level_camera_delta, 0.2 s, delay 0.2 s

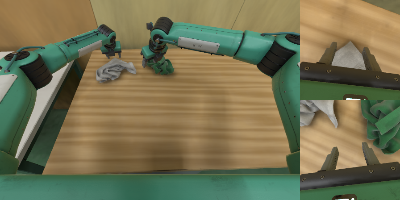R -2 415 561, -22 91 35, 84 0 55, 55. L -232 501 746, -8 88 46, 98 0 17, 60. Base. Head 0 52. Camera 1335, 0 79 61, 100 0 0

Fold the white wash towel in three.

R500500500500500500500 L500510499 E500500
